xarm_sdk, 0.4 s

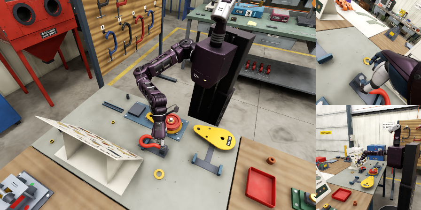R 512 99 114, -18 17 -97, 83 55 -6, 32, tips 13 9 97, 13 70 98, 5 36 62, -8 34 55, -18 33 50. Base. Camera 844 371 787, -50 -50 -71, -72 70 2
arm.set_servo_cartesian([511.7, 99.0, 114.2, -176.5, -14.1, 122.8])
arm.set_gripper_position(336)
arm.move_thumb(12.6, 8.6, 97.3)
arm.move_index(12.7, 69.7, 97.6)
arm.move_middle(5.1, 36.4, 62.0)
arm.move_ring(-8.0, 33.6, 54.9)
arm.move_little(-17.8, 32.7, 49.8)
base.move(0.0, 0.0, 0.0)

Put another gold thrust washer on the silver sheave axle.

arm.set_servo_cartesian([591.3, 143.3, 73.4, -179.6, -14.3, 112.4])
arm.set_gripper_position(397)
arm.move_thumb(12.8, 4.6, 95.2)
arm.move_index(13.0, 74.0, 95.8)
arm.move_middle(5.1, 36.4, 63.2)
arm.move_ring(-8.0, 34.1, 55.8)
arm.move_little(-17.6, 32.7, 50.8)
